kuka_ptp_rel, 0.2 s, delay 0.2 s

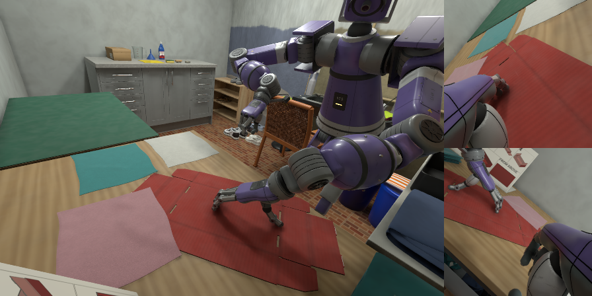R joints 89 60 -98 139 12 -68 81, 414 -121 92, 17 4 -98, 95 26 17, 22, tips 17 21 106, 17 73 107, 6 44 74, -10 40 66. L joints 75 25 -51 56 77 -55 -46, 622 125 -2, 1 -1 -100, -55 84 -2, 96, tips 15 36 106, 21 -130 107, 4 -130 108, -13 -131 104. Torso joints 443. Base. Camera 934 393 406, -54 -70 -46, -81 57 8

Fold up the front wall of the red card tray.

R: PTP_REL {A1 -0.01, A2 -0.02, A3 0.00, A4 0.05, A5 -0.03, A6 -0.07, A7 0.02}
R: GRIP(22.3)
L: PTP_REL {A1 -1.69, A2 2.15, A3 0.16, A4 4.22, A5 0.21, A6 -0.44, A7 0.03}
